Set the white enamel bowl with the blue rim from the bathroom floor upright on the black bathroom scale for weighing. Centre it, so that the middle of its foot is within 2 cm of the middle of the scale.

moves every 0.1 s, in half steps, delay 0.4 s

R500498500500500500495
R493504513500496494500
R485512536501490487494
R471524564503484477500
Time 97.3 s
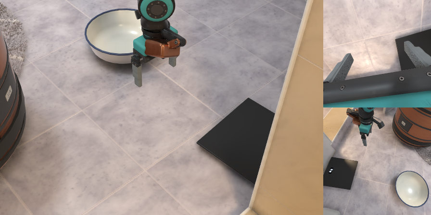C546 R497700474500600500576500565110

R461532588502478469494
R453540602502474463500
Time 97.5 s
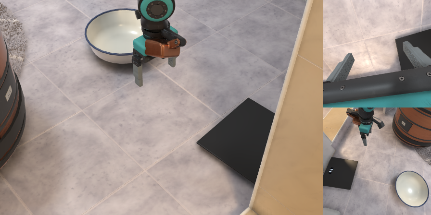C546 R497700474500600500576500565105

R450542611501470462495
R449544615500468460500
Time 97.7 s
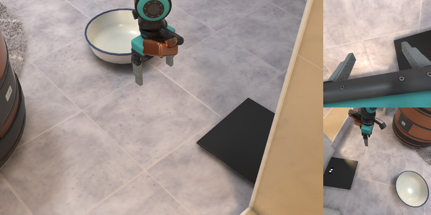C546 R496702478505600501573496568099

R449544621497468460494
R448546619497466460500
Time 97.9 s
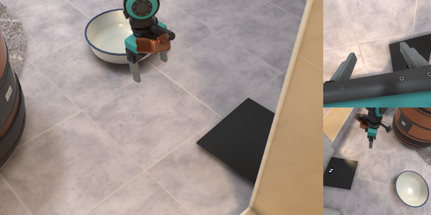C546 R492705486514599502567489573093

R449548618495466462495
R450550619495466462500
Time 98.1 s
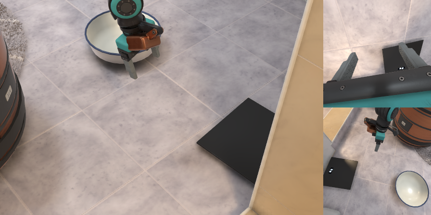C546 R489708492522598503561484577088

R450552619494466463495
R452554621494464463500
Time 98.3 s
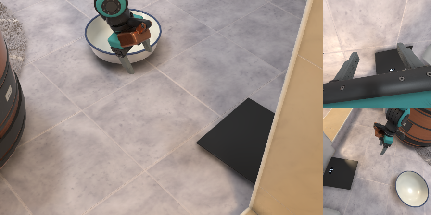C546 R485711502532595505552478583082

R455556621494464463494
R456560622494464463500
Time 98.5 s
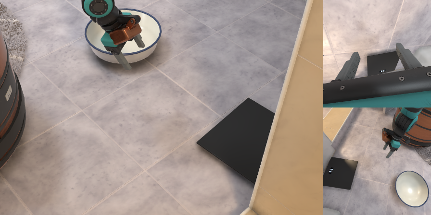C546 R481715511541591507542475587077

R459564622495466462495
R466568618497468463500
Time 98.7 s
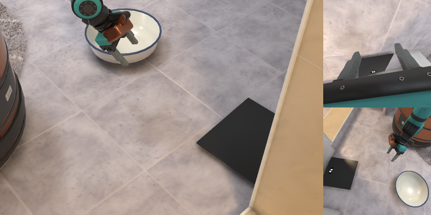C546 R478720521549587509531473591072

R474574612498472462494
R487572596500476466500
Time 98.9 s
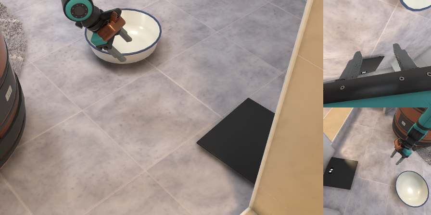C546 R474724531556582513519472594066

R498566574500482472500
R505548547500490480500
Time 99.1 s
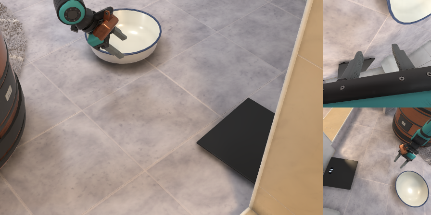C546 R471729540563576517507473596061

hold
hold
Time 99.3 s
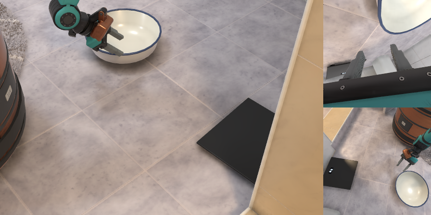C546 R469735549569570521497473596055

hold
R500500500
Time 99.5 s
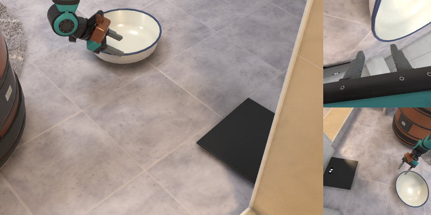C546 R469742555573563525490474596055

hold
R503502500
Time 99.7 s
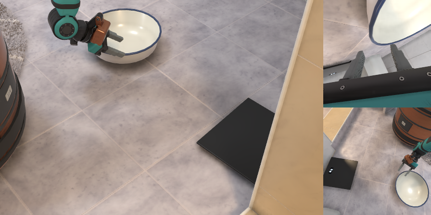C546 R470743557574562525489474596055

R510516504
R520532508
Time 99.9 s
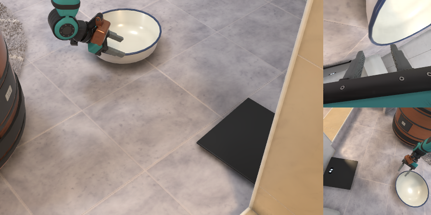C546 R470743557574562525488474596055

R528548514
R534556517501498499484
R531558517
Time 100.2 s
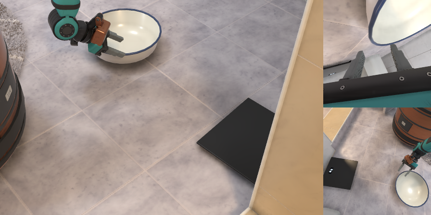C546 R470743557574562526488474596055

R527552515500500500470
R521540512500500500500
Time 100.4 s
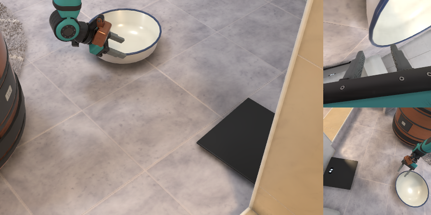C546 R471747558574562525489474596055

R516528510
R511516506
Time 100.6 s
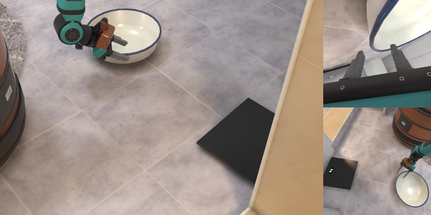C546 R474751559574562526488474596040

hold
hold
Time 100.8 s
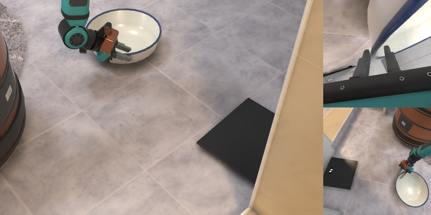C546 R476755560574562526488474596020

R500498500500500500480
hold
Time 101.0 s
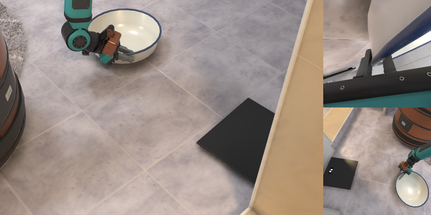C546 R478758561574562526488474596020

hold
hold
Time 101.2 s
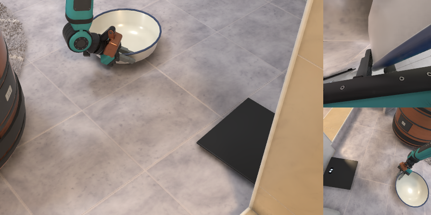C546 R478759561574562526488474596020

R500496500
R500482500
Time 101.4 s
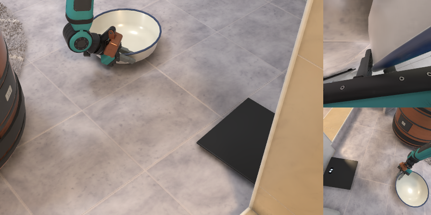C546 R478759561574562526488474596010

R500466500
R503438497
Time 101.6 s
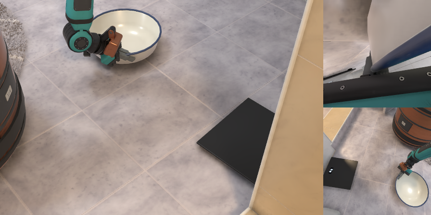C546 R478759561574562526488474596003

R506422494
R511416486
R514428483
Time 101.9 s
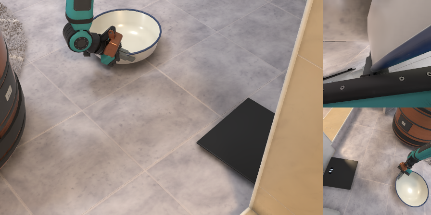C546 R478759561574562525488475596003

R513450484
hold
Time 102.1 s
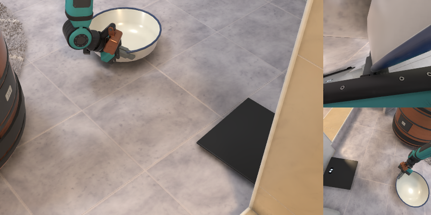C546 R478755561574562525488475596003

hold
hold
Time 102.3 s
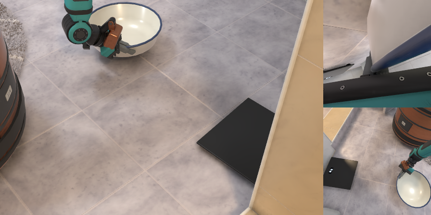C546 R479748560574562525488475596003

R499496501504500499500
R499496501
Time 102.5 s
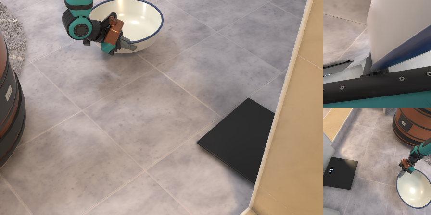C546 R481743558574562525488475596003

hold
R500496500504500501500
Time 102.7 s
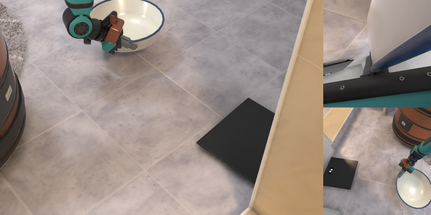C546 R481743558574562525488475596003

R508494489504502501500
R524488470504504501500
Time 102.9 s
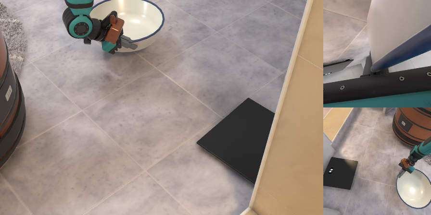C546 R481743558574562525488475596003

R542484443504508501500
R560480422504512499500
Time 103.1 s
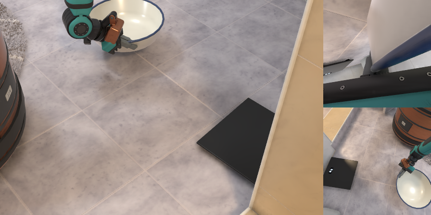C546 R481743558575561526488475596003

R572480403504514499500
R581482392504516499500
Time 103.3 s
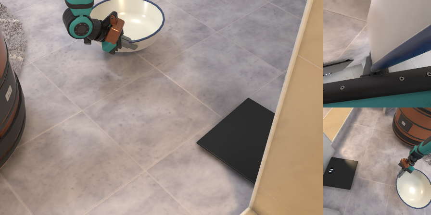C546 R481742557574562525488474596003

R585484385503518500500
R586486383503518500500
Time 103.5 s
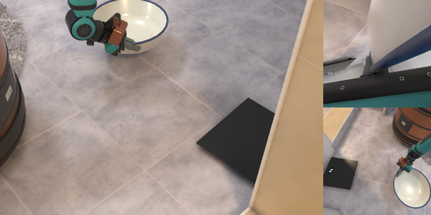C546 R486741551575562524491474596003

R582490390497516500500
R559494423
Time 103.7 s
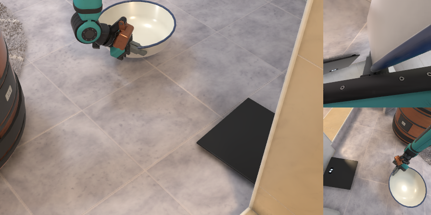C546 R492740543576561521495473596002

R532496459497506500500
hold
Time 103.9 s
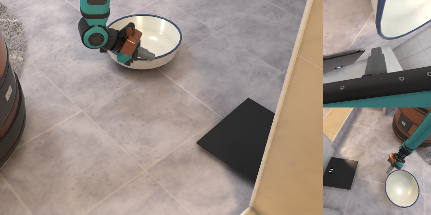C546 R498739536577561519499472596000

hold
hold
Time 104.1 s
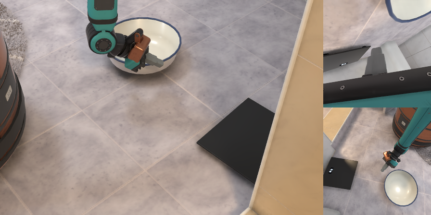C546 R505738526577562515503473596000

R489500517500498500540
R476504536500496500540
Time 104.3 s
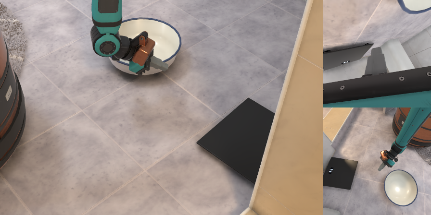C546 R507738524577562514504473596000

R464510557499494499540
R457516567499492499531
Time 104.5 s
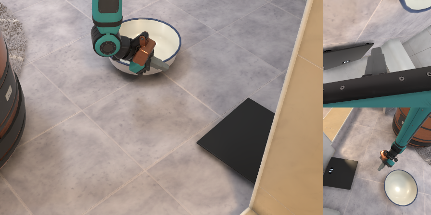C546 R507738524577562514504473596000

R454526573499492499500
R455538568500492500500
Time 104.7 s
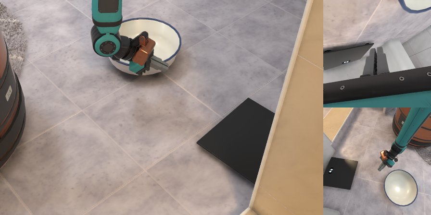C546 R506738525577562514504473596014

R462554558500494500500
R471566547500494500484
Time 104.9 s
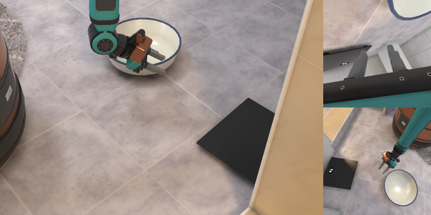C546 R503739529577562515502473596053

R478570534
R485566524500496500472
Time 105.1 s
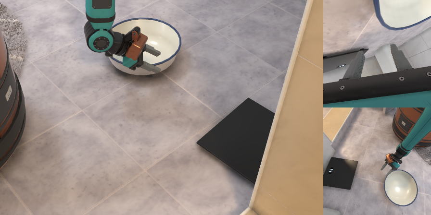C546 R499743537577562517500474597056

R487554516
R492538511
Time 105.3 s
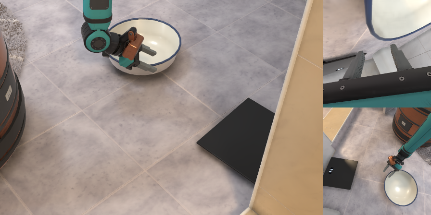C546 R497746540577562518499474597056

R493522507500498500500
hold
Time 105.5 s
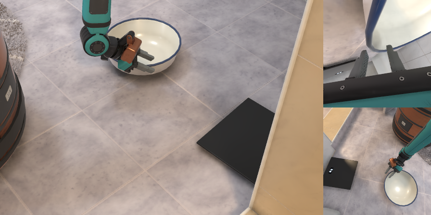C546 R495752543576562519497474597030

hold
R500500500500500500480
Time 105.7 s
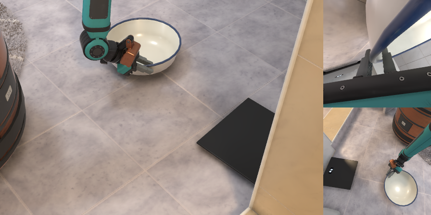C546 R494757544576562519497474596020

hold
hold
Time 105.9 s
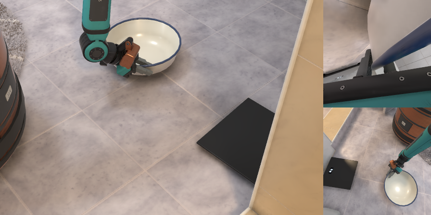C546 R494759545576562520496474596020

R500498500
R500496500
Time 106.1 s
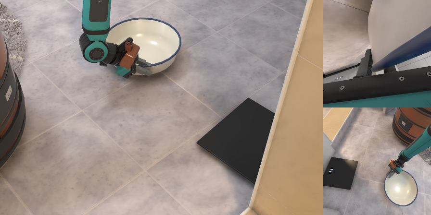C546 R494759545576562520496474596012

R500484500
R501468499
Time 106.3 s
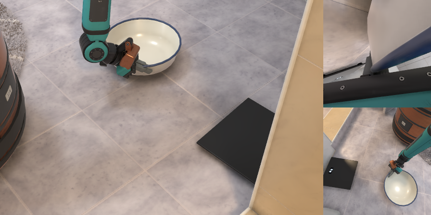C546 R494759545576562520496474596003

R503442497
R506422494
R511414489
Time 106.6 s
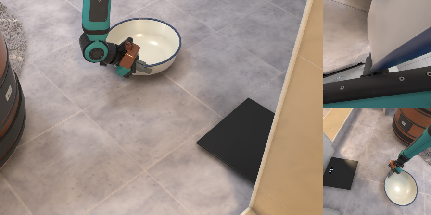C546 R494759545576562519496474597003

R515424484
R513448484
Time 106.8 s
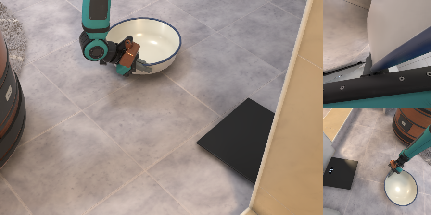C546 R494756544576562519496475597003

hold
hold
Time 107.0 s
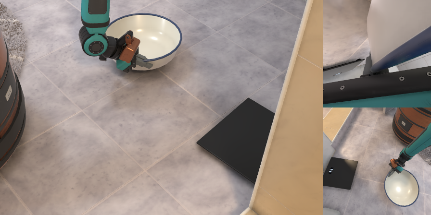C546 R494751544576562519496475597003

hold
R500494500504500499500
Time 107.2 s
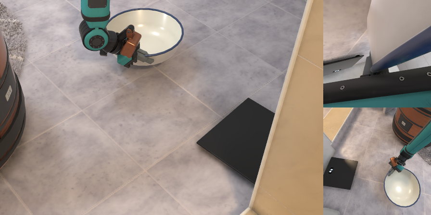C546 R495745543576562519496475597003

hold
hold
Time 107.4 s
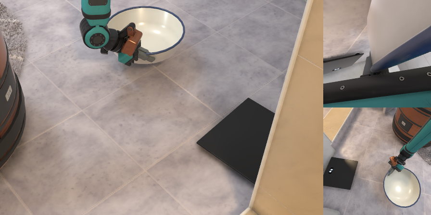C546 R496743542576562519496475597003

R499496501
R503496494
R511494483504502501500
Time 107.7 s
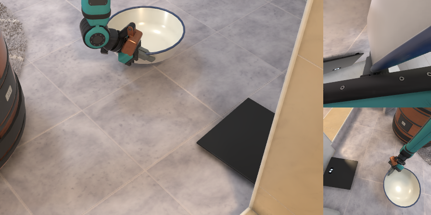C546 R496743542576562519496475597003

R525492466504504501500
R538490450506508500500
R550488432504510499500
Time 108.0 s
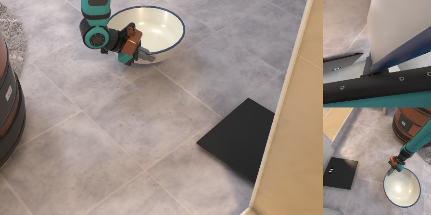C546 R496743542576562519496475597003

R560488416504514499500
R570488403503514500500
